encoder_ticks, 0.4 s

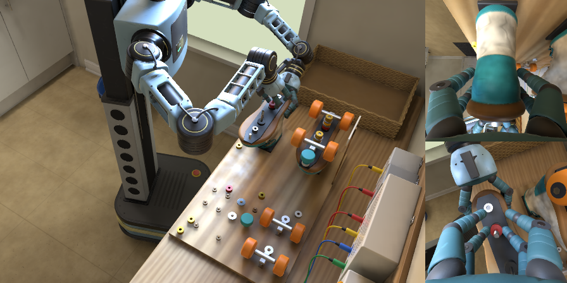R joints 78 51 -76 122 -103 73 -70, 458 -83 234, 28 34 -90, 77 -64 0, 30, tips 19 -23 131, 19 23 131, -19 18 135, -19 -17 135. L joints 67 26 -82 76 -55 61 12, 466 -51 155, -28 -77 -57, 94 -34 0, 66, tips 19 41 131, 19 -41 131, -19 -42 131, -19 42 131. Torso joints 719. Base. Camera 418 -1084 1118, -11 65 -75, 98 19 2
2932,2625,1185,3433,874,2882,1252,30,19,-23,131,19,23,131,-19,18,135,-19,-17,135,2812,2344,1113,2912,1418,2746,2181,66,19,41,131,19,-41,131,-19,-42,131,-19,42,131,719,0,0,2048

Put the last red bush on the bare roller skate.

2936,2624,1188,3430,880,2886,1250,37,19,-26,131,19,26,131,-19,23,134,-19,-23,134,2813,2344,1113,2912,1417,2746,2181,52,19,13,125,19,2,119,-19,1,119,-19,-2,119,719,0,0,2048
